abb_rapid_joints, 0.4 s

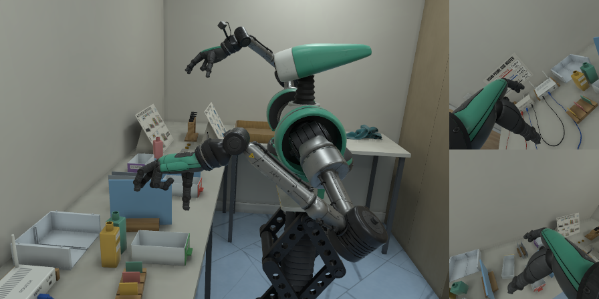R joints 15 112 34 123 97 -79 95, 390 -270 595, 43 39 -82, 74 -66 8, 96, tips 15 -12 123, 24 105 124, 6 106 125, -10 40 66, -22 39 60. L joints -33 55 63 131 76 -69 4, 379 428 373, 34 -2 -94, -93 9 -34, 96, tips 15 12 123, 23 -106 124, 6 -106 125, -10 -40 66, -21 -39 60. Torso joints 386. Base. Camera 210 1184 719, 4 -96 -29, -100 -5 4
T_ROB_R: MoveAbsJ [15.0,111.6,33.9,122.5,97.2,-79.2,94.8], vmax, fine, tool0;
T_ROB_R: g_MoveTo 96.0;
T_ROB_R: Set_thumb [15.1,-12.3,123.0];
T_ROB_R: Set_index [23.8,105.4,124.3];
T_ROB_R: Set_middle [6.2,106.3,125.3];
T_ROB_R: Set_ring [-9.7,39.8,66.5];
T_ROB_R: Set_little [-21.6,39.1,60.1];
T_ROB_L: MoveAbsJ [-32.5,55.2,63.2,130.5,76.1,-68.9,4.3], vmax, fine, tool0;
T_ROB_L: g_MoveTo 96.0;
T_ROB_L: Set_thumb [15.1,12.3,123.0];
T_ROB_L: Set_index [23.3,-105.5,124.3];
T_ROB_L: Set_middle [5.9,-106.2,125.3];
T_ROB_L: Set_ring [-10.0,-40.3,66.1];
T_ROB_L: Set_little [-21.2,-39.2,59.5];
Set_torso [385.9];
Set_base [0.0,0.0,0.0];

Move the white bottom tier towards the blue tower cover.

T_ROB_R: MoveAbsJ [-5.2,92.6,46.3,125.3,90.5,-73.8,63.3], vmax, fine, tool0;
T_ROB_R: Set_thumb [14.9,-12.0,123.1];
T_ROB_R: Set_index [23.1,105.6,124.3];
T_ROB_R: Set_middle [5.9,106.3,125.3];
T_ROB_R: Set_ring [-9.7,39.8,66.4];
T_ROB_R: Set_little [-21.4,39.1,60.0];
T_ROB_L: MoveAbsJ [-32.5,55.2,63.4,130.6,76.2,-69.0,4.3], vmax, fine, tool0;
T_ROB_L: Set_thumb [15.0,12.0,123.1];
T_ROB_L: Set_index [22.6,-105.6,124.2];
T_ROB_L: Set_middle [5.5,-106.2,125.3];
T_ROB_L: Set_ring [-10.1,-39.9,66.5];
T_ROB_L: Set_little [-20.9,-39.2,59.5];
